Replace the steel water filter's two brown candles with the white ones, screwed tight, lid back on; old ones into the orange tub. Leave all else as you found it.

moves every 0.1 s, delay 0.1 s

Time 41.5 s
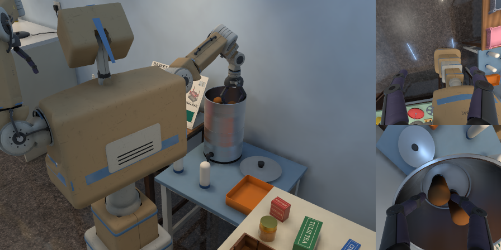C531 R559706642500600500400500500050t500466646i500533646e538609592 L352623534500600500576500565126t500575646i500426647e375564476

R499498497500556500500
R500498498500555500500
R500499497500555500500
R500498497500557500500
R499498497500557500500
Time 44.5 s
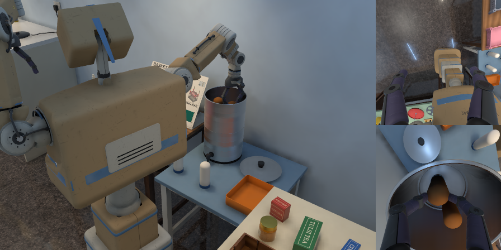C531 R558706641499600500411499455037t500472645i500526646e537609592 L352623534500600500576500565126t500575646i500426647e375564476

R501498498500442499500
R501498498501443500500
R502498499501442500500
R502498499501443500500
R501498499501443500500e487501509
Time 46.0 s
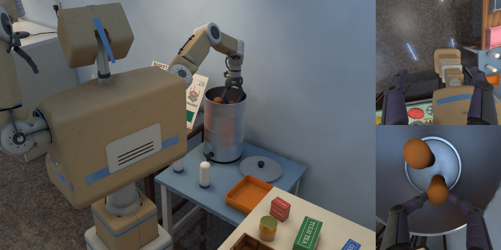C531 R559706641500600500587500549037t500473645i500526646e522609602 L352623535500600500576500565126t500575646i500426647e375564476

R499498498500444500500
R499498498500451500500
R499498498500460500500
R500496498500478501500
R500494498500493501500
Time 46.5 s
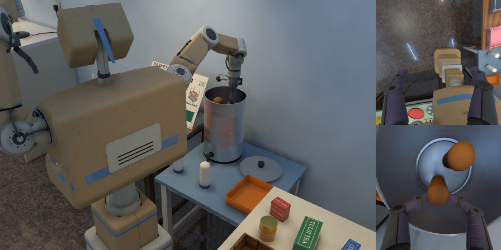C531 R559706641500600501518499598037t500473645i500526646e520614604 L352623535500600500576500565126t500575646i500426647e375564476

R500494498500499500500
hold
hold
R500498498
R500496498
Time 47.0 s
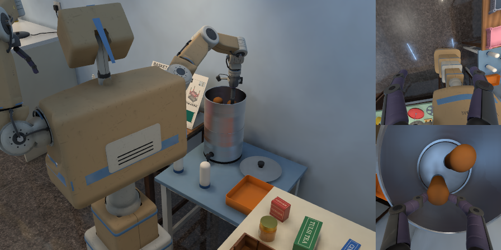C531 R559705641500600500516500599037t500472645i500526646e521614604 L352623534500600500576500565126t500575646i500426647e375564476

R500488498500501500500
R499477498500502500500
R499461498500505500500
R498449498500508500500
R498440496500510500500
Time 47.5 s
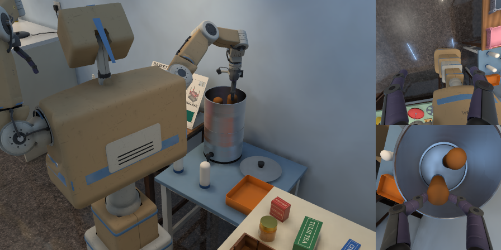C531 R559693641500600501521499598037t500472645i500526646e520608602 L352623535500600500576500565126t500575646i500426647e375564476

R498437493500512500500
R500438488500514500500
R503445481499514500500
R506458471499513500500
R510473462499513500500
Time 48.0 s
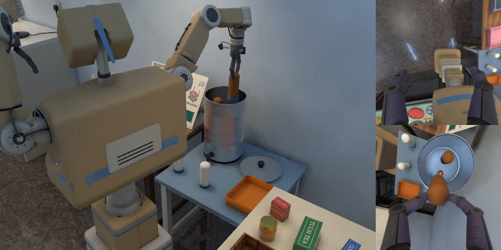C531 R559663636500600501543499590037t500472645i500526646e520590592 L352623534500600500576500565126t500575646i500426647e375564476

R514489452499515500500
R518501445499517500500
R519512441500518500500
R519520440500518500500
R516526440499519500500e506514511
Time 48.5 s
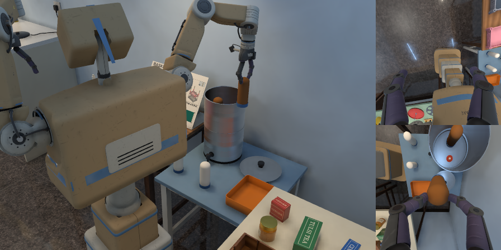C531 R567663609500600501568499573037t500472645i500526646e516582588 L352623534500600500576500565126t500575646i500426647e375564476

R513530444498519500500e511519513
R510535445499519500500e515521510
R505539448499518500500e518520506
R501542450499518500500
R498543453499517500500
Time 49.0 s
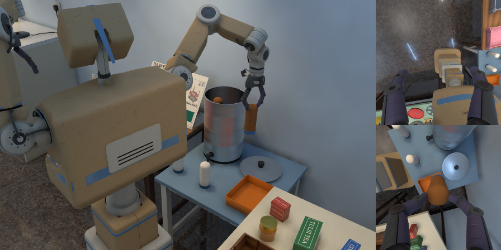C531 R572682581500600501589500546037t500472645i500526646e522590592 L352623534500600500576500565126t500575646i500426647e375564476

R496546454499516500500
R495546456500515500500
R496547456500515500500
R497547458499515499500
R497550461499514499500e530550489
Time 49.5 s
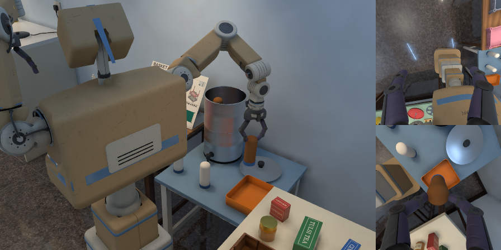C531 R570708557499600500598501519037t500472645i500526646e538605590 L352623534500600500576500565126t500575646i500426647e375564476

R498550466500512500500e526555488
R499546476500510500500
R500540486500507499500
R500530494500504499500
R500520498501502499500
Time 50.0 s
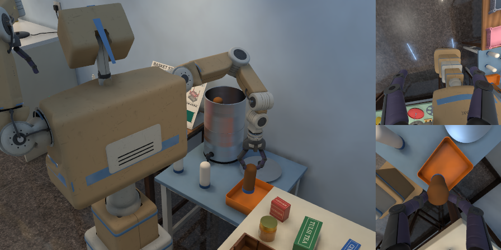C531 R569733544499600500600501500037t500472645i500526646e551630583 L352623534500600500576500565126t500575646i500426647e375565476

R500509500
R500501500500500500500
hold
hold
hold
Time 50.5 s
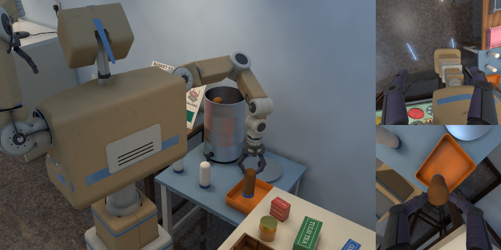C531 R569737544500600500600500499037t500472645i500526646e551634582 L352623534500600500576500565126t500575646i500426647e375565476

hold
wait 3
R500499500
hold
hold
hold
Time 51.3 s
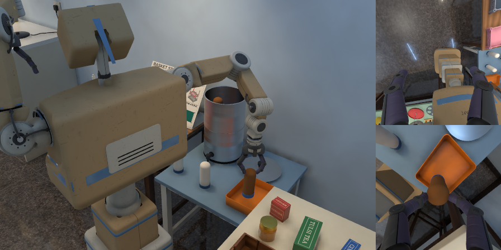C531 R569738545500600500600500499037t500472645i500526646e551633582 L352623534500600500576500565126t500575646i500426647e375565476

R500508499
R500519500
R500525501
R500527501
R500523500
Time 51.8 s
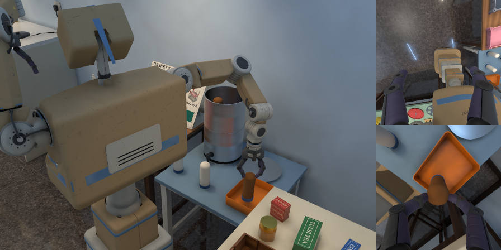C531 R570745545500600500600500499037t500472645i500526646e552638580 L352623534500600500576500565126t500575646i500426647e375565476

R499516499
R499509498
R500505499
hold
hold
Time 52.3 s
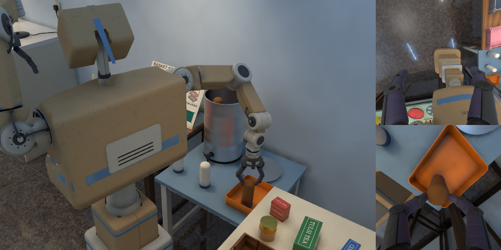C531 R569754545500600500600500499037t500472645i500526646e552644578 L352623534500600500576500565126t500575646i500426647e375565476

hold
Rt500520493i500468487
R500498499t500507498i500488497
Rt500499500i500501500
R500496499t500497500i500503500
R499490499t500496500i500505500
R498483500t500489500i500513500
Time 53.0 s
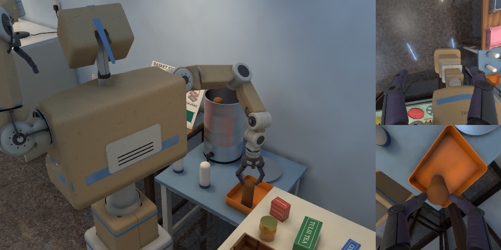C531 R569753545500600500600500499043t500469645i500528646e552644578 L352623534500600500576500565126t500575646i500426647e375565477

R493474504500498500500t500491500i500511500
R486468509500496500500
R474466517500495500500
R464468525500493500500t500500501
R457476529500492501500
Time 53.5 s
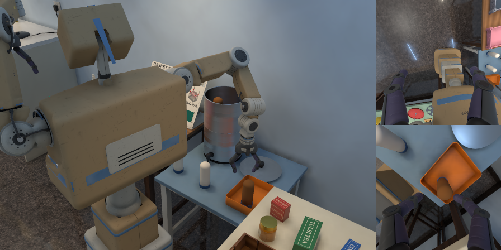C531 R561739551501600500600499505063t500460645i500540646e550629584 L352623534500600500576500565126t500575646i500426647e375565477

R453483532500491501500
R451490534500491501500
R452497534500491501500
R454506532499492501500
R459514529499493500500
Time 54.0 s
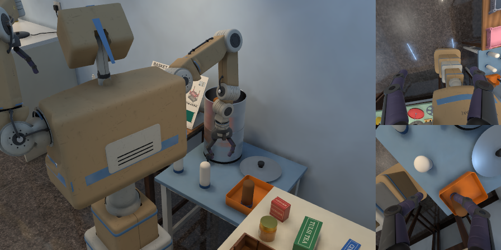C531 R537733569500600500598500521063t500460646i500540646e542611588 L352623534500600500576500565126t500575646i500426647e375565476

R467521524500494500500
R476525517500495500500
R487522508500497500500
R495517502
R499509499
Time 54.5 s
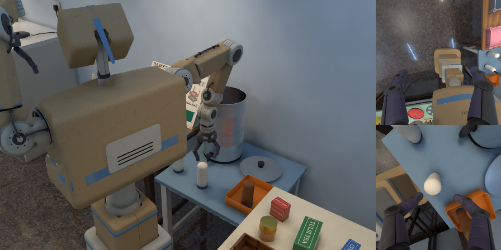C531 R524745580500600500595500530063t500460646i500540646e544621590 L352623535500600500576500565126t500575646i500426647e375565476

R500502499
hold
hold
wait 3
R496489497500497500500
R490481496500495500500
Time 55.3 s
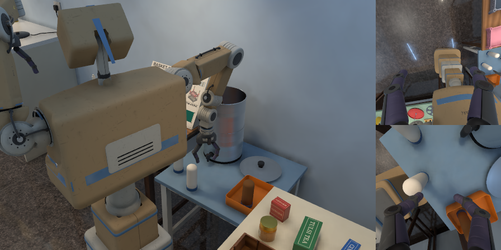C531 R524747580500600500595500530063t500460646i500540646e545625589 L352623534500600500576500565126t500575646i500426647e375565476

R480481494501493500500
R472487492500491500500
R470498492500491500500
R473508493500491500500
R481513495500493500500
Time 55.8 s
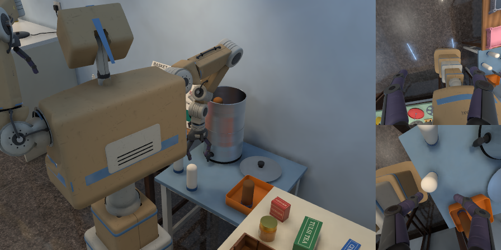C531 R513741577500600500591500542063t500460646i500540646e544625590 L352623534500600500576500565126t500575646i500426647e375565476

R489513497500496500500
R496508498
R499502498500499500500
hold
hold
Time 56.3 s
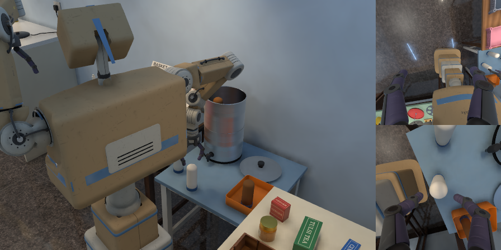C531 R507746576500600500587500549063t500460646i500540646e546636588 L352623534500600500576500565126t500575646i500426647e375565476

hold
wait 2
R500505498t500505500i500495501
R500512498
R500515498t500505500
R500515499t500505500i500495500
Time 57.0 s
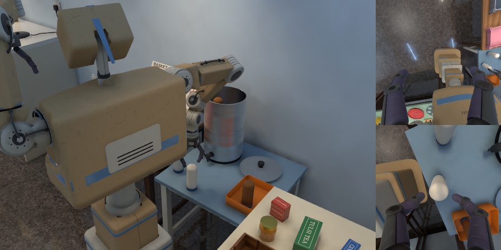C531 R507750576500600500587500549055t500464646i500536647e546639588 L352623534500600500576500565126t500575646i500426647e375565476

R500511499t500505500i500495500
R500507498t500506500i500495500
Rt500506500i500495500
Rt500506500i500494500
Rt500506500i500499500
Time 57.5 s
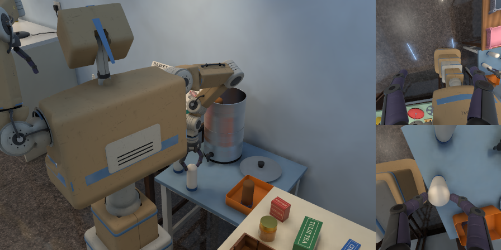C531 R507755576500600500587500549041t500472647i500530647e546644586 L352623534500600500576500565126t500575646i500426647e375565476

Rt500510497i500484496
Rt500520492i500469488
Rt500528487i500457480
hold
Rt500528488
Rt500527488
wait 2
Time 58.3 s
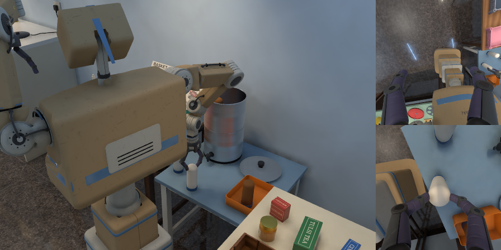C531 R507755576500600500587500549037t500476646i500529646e546644586 L352623534500600500576500565126t500575646i500426647e375565476

R500489499
R500478501500501500500
R501465508500503500500
R503455516500505500500
R505449526500508500500
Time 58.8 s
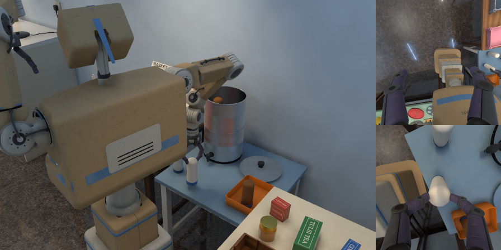C531 R507744578500600500588500547036t500476645i500529646e546636588 L352623534500600500576500565126t500575646i500426647e375565476

R507449533500510500500
R507448537500512500500
R507447538500513500500
R508446536500514500500
R508444533500515500500
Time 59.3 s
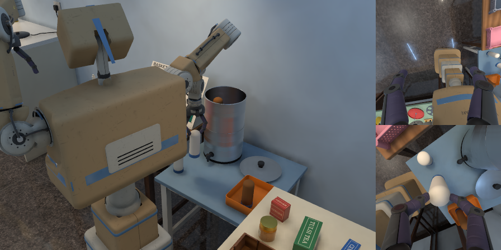C531 R511717597500600500596500527036t500476645i500529646e540603587 L352623535500600500576500565126t500575646i500426647e375565476

R509441530500515500500
R509441526500514500500
R511439523500513500500e497476475
R513441521499510500500e507491479
R517440521499508500500e511500486
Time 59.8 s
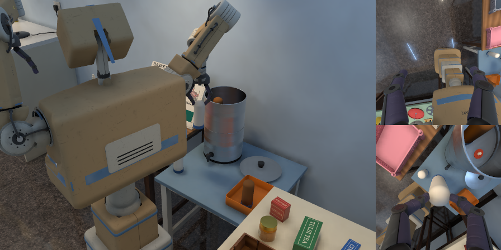C531 R517686612500600501600500502036t500476645i500529646e536582572 L352623534500600500576500565126t500575646i500426647e375564476

R520441521500506500500e505500493
R524445522500504499500e494496502
R529449523499502499500
R536456526499502500500
R543466529500502499500
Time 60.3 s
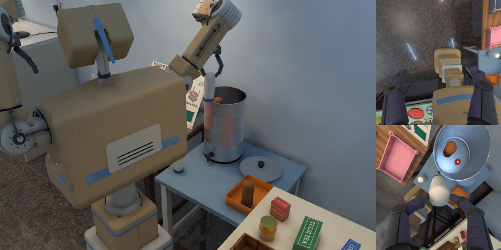C531 R530657624499600500600501493036t500476645i500529646e536579567 L352623534500600500576500565126t500575646i500426647e375564476

R550478531500502499500
R552492530500503499500
R547507525501503498500
R537518518501503498500e502526525
R524522509
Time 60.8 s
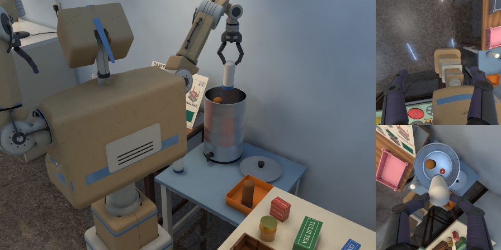C531 R554653640499600500599501488036t500476645i500529646e523584585 L352623535500600500576500565126t500575646i500426647e375564476

R512521502501502499500
R503513499
hold
R500499498
hold
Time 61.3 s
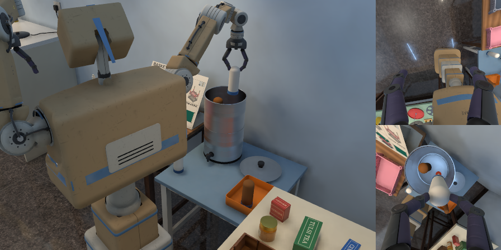C531 R559660642500600500599500486036t500476645i500529646e526589588 L352623534500600500576500565126t500575646i500426647e374564476

hold
R500498498
hold
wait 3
R499498497
hold
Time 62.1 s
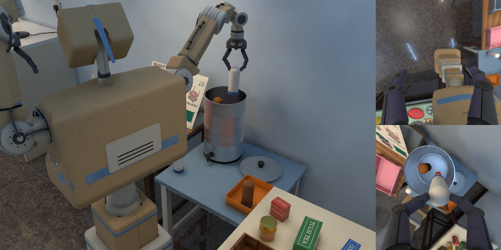C531 R559660642500600501599500486036t500476645i500529646e527589588 L352623535500600500576500565126t500575646i500426647e375564476

hold
hold
R500509497499496500500
R500523497499491500500
R500537497500486500500t500526489i500458480
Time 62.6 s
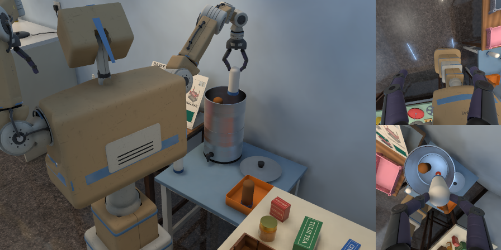C531 R559662641500600500599500488036t500476645i500529646e527590588 L352623534500600500576500565126t500575646i500426647e375564476

R500546498500483500500e513513499
R500550498501482500500e510514503
R500549498501482500500e507517506
R500544498501483500500e505519509
R500538498501485500500e502519511
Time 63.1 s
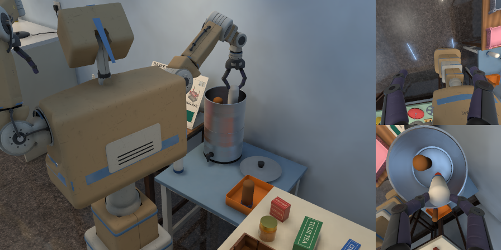C531 R559687641500600499598500517036t500476645i500529646e533597589 L352623534500600500576500565126t500575646i500426647e375564476

R500533497501488500500e500516509
R500526497501491500500e499515509
R500518498
R500512498
R500506498
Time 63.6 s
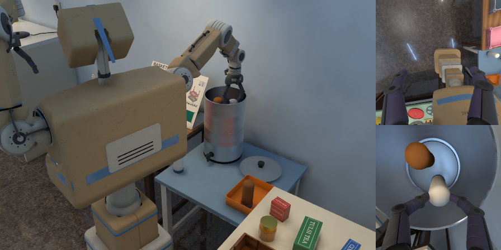C531 R559704641500600499593500536036t500476645i500529646e533604593 L352623535500600500576500565126t500575646i500426647e374564476

R500502498
hold
R501500498500500500500
hold
hold
R500499498500508501500
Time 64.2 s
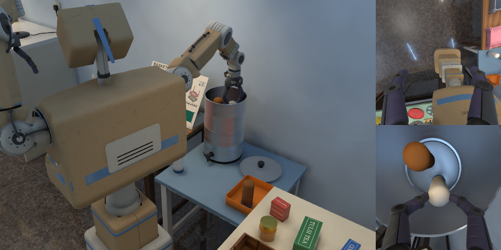C531 R559706641500600500593500536036t500475646i500528646e533606594 L352623534500600500576500565126t500575646i500426647e375564476

R500498498500517501500
R500498499500527500500
R500499499500537500500
R499499499500546500500
R500498499500553500500
